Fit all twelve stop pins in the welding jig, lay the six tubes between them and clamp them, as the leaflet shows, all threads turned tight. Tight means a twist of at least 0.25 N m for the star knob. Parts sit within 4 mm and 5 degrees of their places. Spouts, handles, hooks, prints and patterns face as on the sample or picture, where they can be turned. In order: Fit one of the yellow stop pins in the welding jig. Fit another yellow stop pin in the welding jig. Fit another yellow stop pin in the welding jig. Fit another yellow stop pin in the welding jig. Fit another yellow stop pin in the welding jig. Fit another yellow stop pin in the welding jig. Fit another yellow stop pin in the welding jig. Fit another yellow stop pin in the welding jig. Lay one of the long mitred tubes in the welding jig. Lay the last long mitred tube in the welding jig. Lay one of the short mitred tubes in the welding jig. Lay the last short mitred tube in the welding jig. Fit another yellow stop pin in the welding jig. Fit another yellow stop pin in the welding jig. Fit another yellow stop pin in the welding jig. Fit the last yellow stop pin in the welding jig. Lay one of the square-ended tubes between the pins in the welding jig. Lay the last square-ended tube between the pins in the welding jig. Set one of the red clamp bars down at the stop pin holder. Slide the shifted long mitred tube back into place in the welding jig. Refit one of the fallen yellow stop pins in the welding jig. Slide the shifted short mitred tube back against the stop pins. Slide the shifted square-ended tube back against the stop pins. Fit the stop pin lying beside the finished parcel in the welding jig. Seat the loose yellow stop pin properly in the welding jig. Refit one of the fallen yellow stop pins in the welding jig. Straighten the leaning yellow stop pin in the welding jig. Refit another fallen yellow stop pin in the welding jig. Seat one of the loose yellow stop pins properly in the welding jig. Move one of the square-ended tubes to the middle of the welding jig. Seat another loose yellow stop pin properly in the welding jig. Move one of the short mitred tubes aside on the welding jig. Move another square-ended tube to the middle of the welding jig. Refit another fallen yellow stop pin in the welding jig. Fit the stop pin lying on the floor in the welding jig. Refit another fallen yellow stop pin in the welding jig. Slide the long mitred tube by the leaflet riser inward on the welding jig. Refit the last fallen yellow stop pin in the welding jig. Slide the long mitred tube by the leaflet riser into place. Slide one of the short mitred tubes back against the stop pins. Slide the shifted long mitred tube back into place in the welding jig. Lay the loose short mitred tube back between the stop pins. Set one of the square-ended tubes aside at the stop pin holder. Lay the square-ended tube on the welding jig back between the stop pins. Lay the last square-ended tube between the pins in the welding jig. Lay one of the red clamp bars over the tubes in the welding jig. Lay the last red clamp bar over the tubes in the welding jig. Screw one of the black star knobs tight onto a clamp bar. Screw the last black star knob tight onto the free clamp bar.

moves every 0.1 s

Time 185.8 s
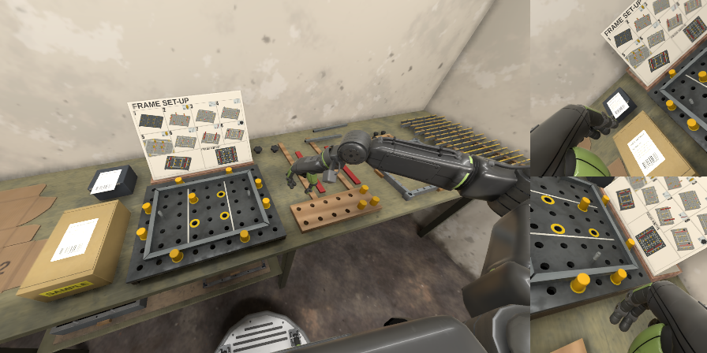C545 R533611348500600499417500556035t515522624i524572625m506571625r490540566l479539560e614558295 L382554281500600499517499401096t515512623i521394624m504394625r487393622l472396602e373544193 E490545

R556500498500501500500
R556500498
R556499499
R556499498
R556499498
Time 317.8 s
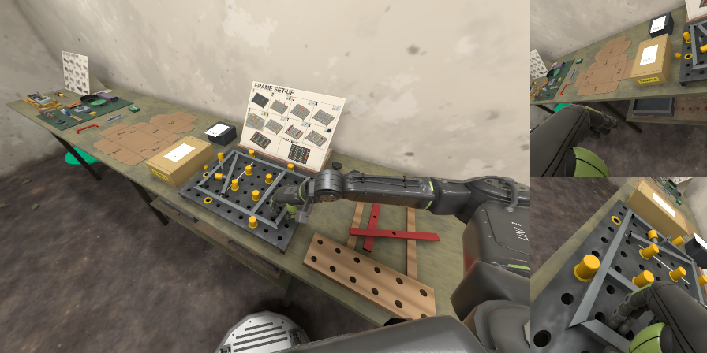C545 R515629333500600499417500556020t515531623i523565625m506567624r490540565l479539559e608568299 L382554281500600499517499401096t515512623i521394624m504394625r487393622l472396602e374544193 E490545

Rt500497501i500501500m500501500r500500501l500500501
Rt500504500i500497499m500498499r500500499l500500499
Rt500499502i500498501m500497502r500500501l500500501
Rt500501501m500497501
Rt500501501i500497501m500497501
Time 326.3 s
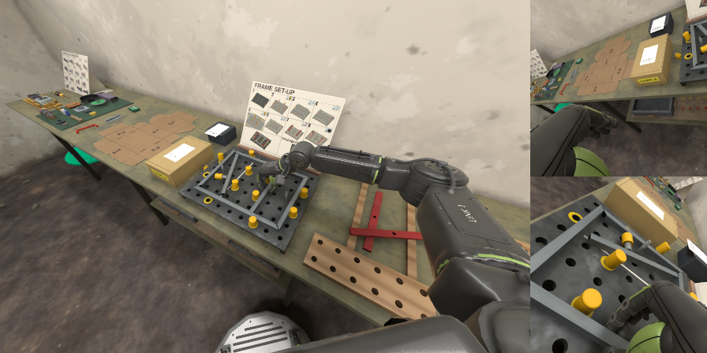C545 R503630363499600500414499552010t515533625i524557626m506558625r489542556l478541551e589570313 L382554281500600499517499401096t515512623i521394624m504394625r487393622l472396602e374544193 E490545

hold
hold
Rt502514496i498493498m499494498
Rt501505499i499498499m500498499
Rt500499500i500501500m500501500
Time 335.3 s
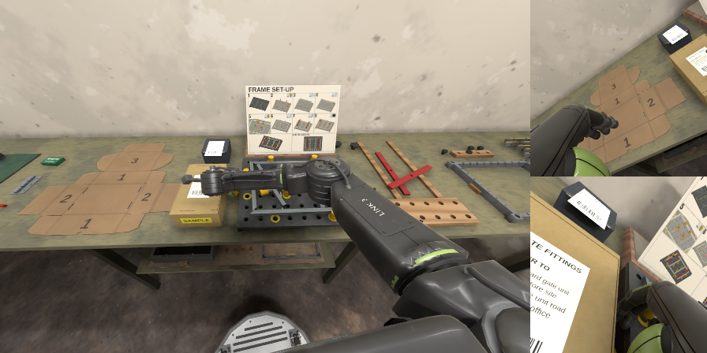C545 R470634366508598515516483597042t515518624i524575626m506575625r490540566l478539560e537572319 L383554281500600499517499401096t515512623i521394624m504394625r487393622l472396602e374544193 E490545

R502509499
R502507499
R501506499
R501505499
R501505499
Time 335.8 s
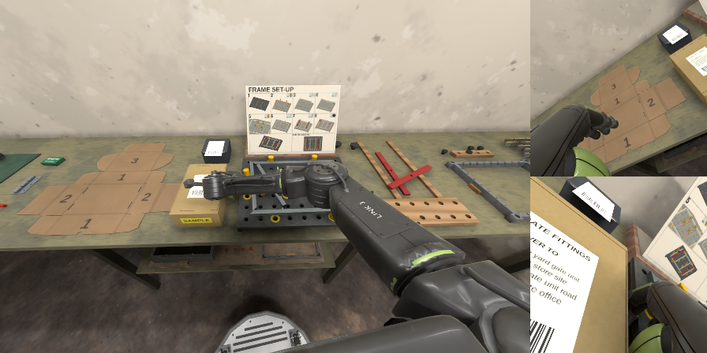C545 R470637366508598516516483597042t515518624i524575626m506575625r490540566l478539560e536575318 L383554281500600499517499401096t515512623i521394624m504394625r487393622l472396602e374544193 E490545

R501504500
hold
hold
hold
Rt500507500i500493500m500494500
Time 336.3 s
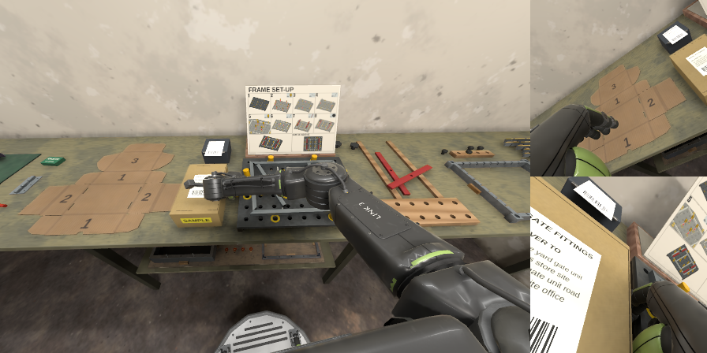C545 R470638366508598515516483597042t515518624i524575626m506575625r490540566l478539560e536575318 L383554281500600499517499401096t515512623i521394624m504394625r487393622l472396602e374544194 E490545

Rt500513500i500487500m500488500
Ri500487500m500488500
R501500499i500500499m500488500
Rt500501499i499499499m500502499r500500499
Rt501505498i499497498m500502498r500500497l501501498
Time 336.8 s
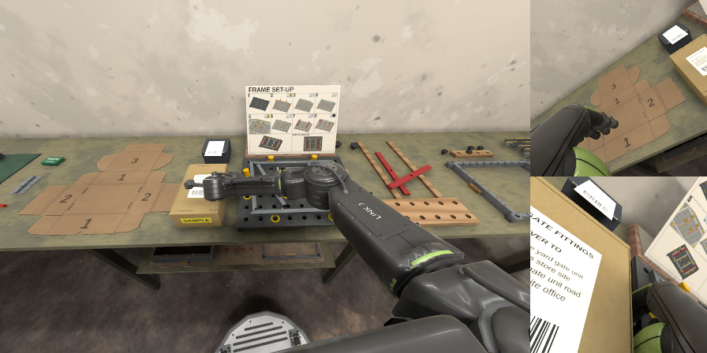C545 R470639366508598516516483597024t515527625i524567625m506565626r490540566l478539560e536575318 L383554281500600499517499401096t515512623i521394624m504394625r487393622l472396602e374544194 E490545

Rt501507498i499495499m500501498l501501497
Rt501508498i500494499m500497499r500500497
Rt500504499i500495499m500499500r500500497l501500498
Rt500503499r500500497l500500498
Rt500504499m500499500r500500497l500500498
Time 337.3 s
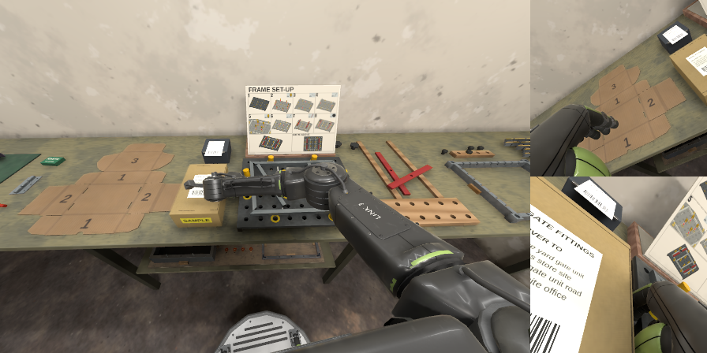C545 R470639366508598516516483597022t515528624i524566625m506565624r490540562l479540556e536575318 L383554281500600499517499401096t515512623i521394624m504394625r487393622l472396602e374544194 E490545

Rt501507498i499495499m500498499l500500498
R501497499t500506499m500498500r500501497l501501498
R500494499t501508498l501501498
R500491500i499494499m500498500r500501498l500501498
R500488500t500509498m500497499r500501498l500501498
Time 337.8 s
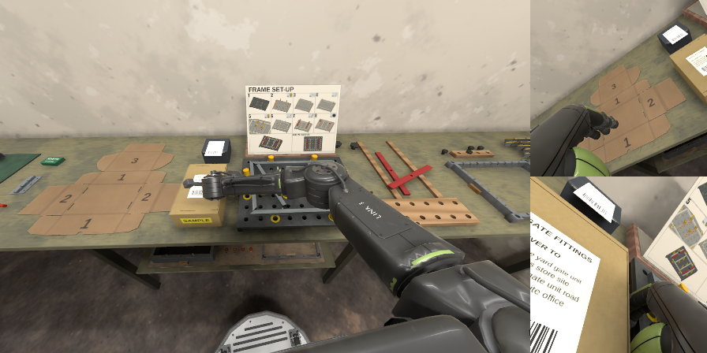C545 R470637366508598516516483597019t516529623i524564625m506563625r490541558l479541552e536575318 L383554281500600499517499401096t515512623i521394624m504394625r487393622l472396602e374544193 E490545

R501487500500499501500
R501487499499498501500i499495499m500497499r500501499l500501499
R501488499497497502500t500504499i499496499m500498499r500501499
R501486500497496503500t501504499i500496499m500497499r500501499
R501485500497496503500t500497503i501500501m500498502r500498509l501497508e509489504
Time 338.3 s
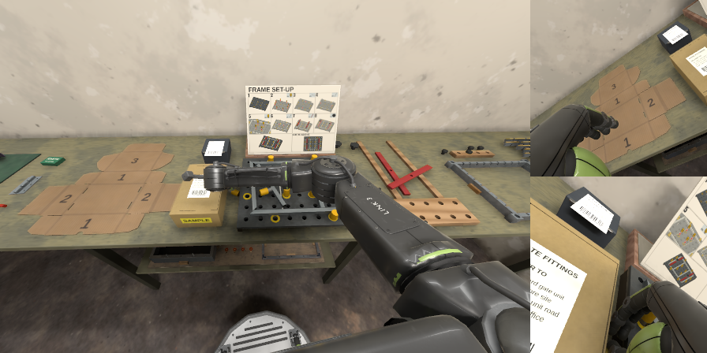C545 R470631366505599513512486598005t516538621i523557624m506560623r490542556l478542551e539572320 L383554281500600499517499401096t515512623i521394624m504394625r487393622l472396602e374544193 E490545

R501485500496495503500m500499502r500498510
R502486500496495502500i500504502m500502502
R502490499t500504499i499497500m500498499r500500502l500500502
R501496499t500501500i500499500m500499500r500500501l500500501
R500499499500500501500i500499500m500499500
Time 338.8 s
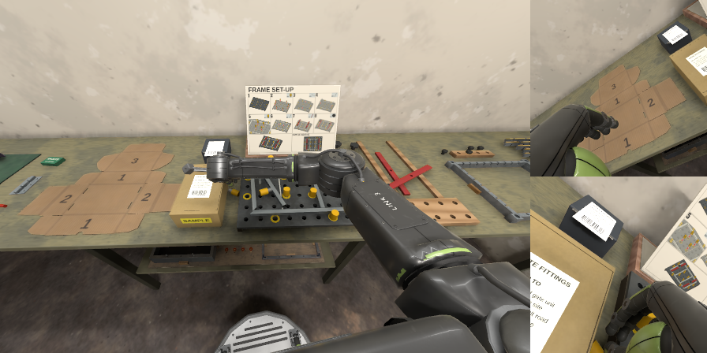C545 R470626366502600509507491599006t515537624i523557625m506558625r490540566l479539559e543568321 L383554281500600499517499401096t515512623i521394624m504394625r487393622l472396602e374544193 E490545

hold
hold
Rt500494500i500506500m500506500
Rt500484500i500516500m500516500
Rt500485500
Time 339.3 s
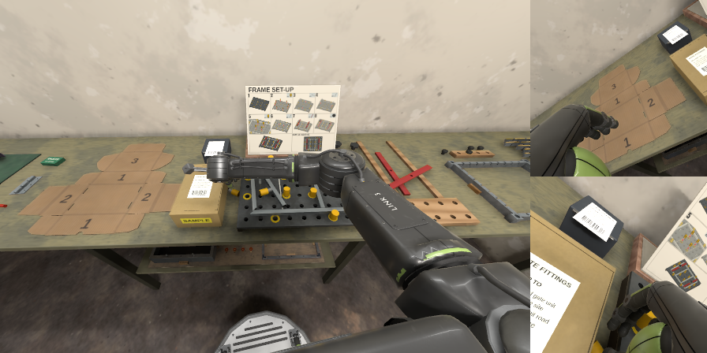C545 R470626366501600509507491599026t515526625i523567626m506568625r490540566l479539560e543568321 L383554281500600499517499401096t515512623i521394624m504394625r487393622l472396602e374544193 E490545

hold
hold
hold
hold
hold
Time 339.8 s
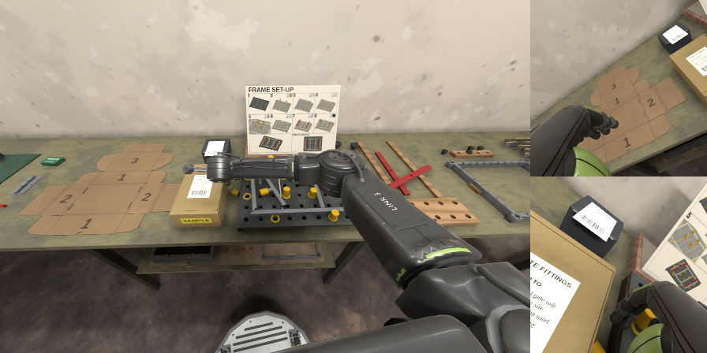C545 R470626366501600509507491599039t515520625i523574626m506574625r490540566l479539560e543568321 L383554281500600499517499401096t515512623i521394624m504394625r487393622l472396602e374544193 E490545

hold
R502501499500500498500
R502503499500500496500
R503505498499501494500
R504507498499501493500
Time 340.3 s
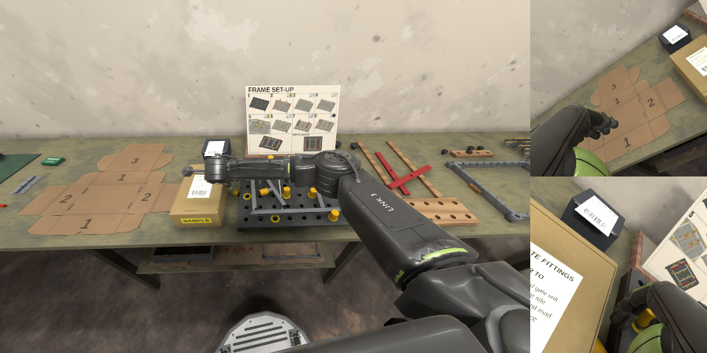C545 R471628366508599507507492599039t515520625i523574626m506574625r490540566l479539560e541568321 L383554281500600499517499401096t515512623i521394624m504394625r487393622l472396602e374544193 E490545

R503508498499501494500
R503508499500501496500
R502509499500500498500
R501510499
R501510500
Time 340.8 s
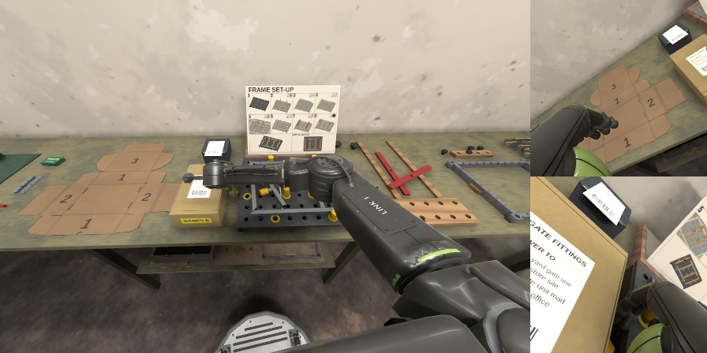C545 R471633366513599507507492599039t515520625i523574626m506574625r490540566l479539560e537571319 L383554281500600499517499401096t515512623i521394624m504394625r487393622l472396602e374544193 E490545

R501509500
R501508499
R501507499
R501506499
R501505499
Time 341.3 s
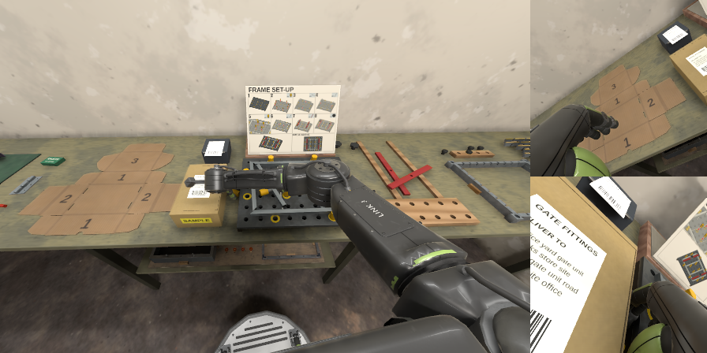C545 R471638366513599507507492599039t515520625i523574626m506574625r490540566l479539560e537574319 L383554281500600499517499401096t515512623i521394624m504394625r487393622l472396602e374544193 E490545

R501504499
R501504499
hold
hold
hold
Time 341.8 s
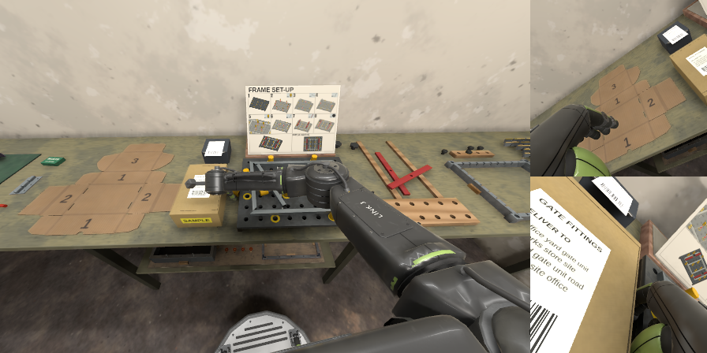C545 R471639366513599507507492599039t515520624i523574626m506574625r490540566l479539560e536574319 L383554281500600499517499401096t515512623i521394624m504394625r487393622l472396602e374544193 E490545

Rt500507500i500494500m500494500
Rt500513500i500488500m500488500
Ri500487500
Ri500498500m500492500
Rt501503498i500500499m500502499r500500499l500500499
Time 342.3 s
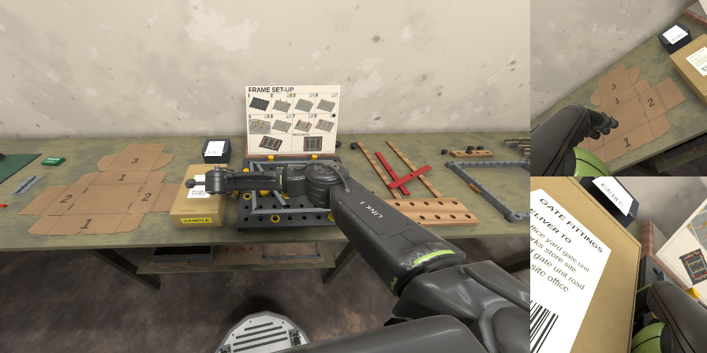C545 R471639366513599507507492599022t514528625i524566626m507564626r490540566l479539560e536575319 L383554281500600499517499401096t515512623i521394624m504394625r487393622l472396602e374544194 E490545

Rt502509497i499498498m500500498r500500497l500500497
Rt502512496i499494498m499498498l501500497
Rt502511497m499496498r500500497
Rt502511497i499492498m500494498r500500497l501501497
Rr500500497
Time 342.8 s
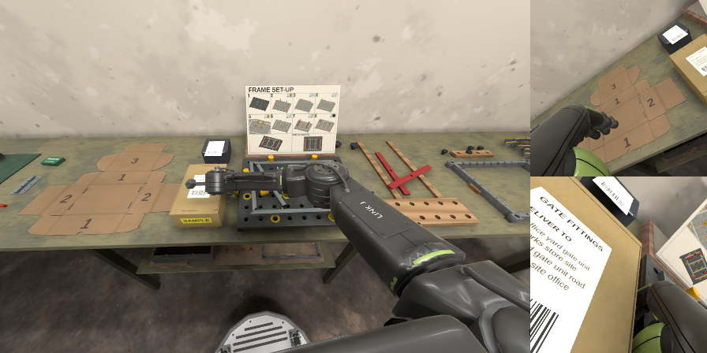C545 R471639366513599507507492599020t514530624i523566625m506565624r490540563l479539556e536575318 L383554281500600499517499401096t515512623i521394624m504394625r487393622l472396602e374544193 E490545

Rr500500497
Rt502511497r500500497l500500498
R500498500500499501500l500500498
R500496499501498502500m499495499r500501497l500500498
R500492499501498502500t501509498i499494499m499496499l500501498
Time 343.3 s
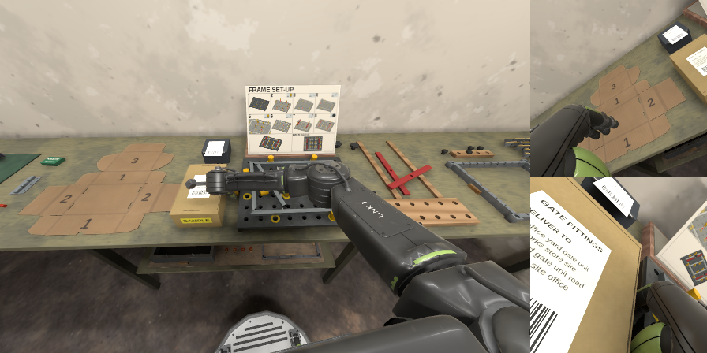C545 R471639366512599507505492600020t515530624i523565625m507565624r491540558l479540553e537575318 L383554281500600499517499401096t515512623i521394624m504394625r487393622l472396602e374544193 E490545

R500489499t501507499i500495499m499497500
R500487500500499501500m500497499r499501499e502492502
R501487499499498502500t501509498l500501499e505492503
R501485499499498502500t501511497i499494498m500496498r499501499e506491503
R501484500498497502500t501512496r500502499e506492503
